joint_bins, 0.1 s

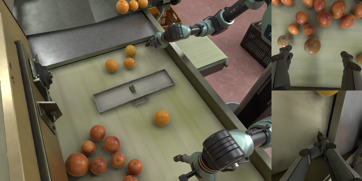R joints 1 28 112 -11 -103 74, 445 -491 19, 15 -62 -77, 19 -75 64, 0, tips 0 18 141, 12 19 157, -12 21 158. L joints 61 0 55 0 -107 90, 702 237 156, 16 0 -99, 0 -100 0, 126, tips 0 75 145, 12 -74 147, -12 -74 147. Torso joints 682. Camera 923 312 874, -24 -52 -82, -91 42 0

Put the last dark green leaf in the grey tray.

127 127 127 127 129 128 1 128 127 129 128 128 128 128 128 128 128 128 128 128 128 128 255 128 128 128 128 128 128 128 128 128 128
